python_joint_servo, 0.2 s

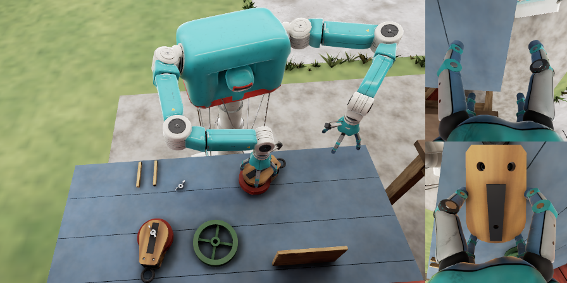R joints 81 25 -77 87 83 -84 105, 444 -30 906, -1 0 -100, 88 -47 -1, 112, tips 0 -63 124, 62 0 124, 0 62 124, -63 0 124. L joints 76 77 -85 113 -88 72 -92, 416 340 928, -1 -1 -100, -79 -61 1, 126, tips 0 72 123, 72 0 123, 0 -72 123, -72 0 123. Torso joints 463. Base. Camera 975 -325 1944, -57 13 -81, 28 96 -4
right.servo_j([1.413, 0.435, -1.347, 1.513, 1.457, -1.461, 1.840])
right.gripper.move(0.112)
right.move_thumb(0.000, -0.063, 0.124)
right.move_index(0.062, 0.000, 0.124)
right.move_middle(0.000, 0.062, 0.124)
right.move_ring(-0.063, 0.000, 0.124)
left.servo_j([1.333, 1.349, -1.483, 1.964, -1.541, 1.259, -1.603])
left.gripper.move(0.126)
left.move_thumb(0.000, 0.072, 0.123)
left.move_index(0.072, 0.000, 0.123)
left.move_middle(0.000, -0.072, 0.123)
left.move_ring(-0.072, 0.000, 0.123)
torso.move(0.463)
base.move(0.000, 0.000, 0.000)

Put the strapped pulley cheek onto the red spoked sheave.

right.servo_j([1.406, 0.432, -1.350, 1.508, 1.449, -1.456, 1.838])
right.gripper.move(0.097)
right.move_thumb(0.000, -0.027, 0.122)
right.move_index(0.008, 0.000, 0.115)
right.move_middle(0.000, 0.008, 0.115)
right.move_ring(-0.009, 0.000, 0.117)
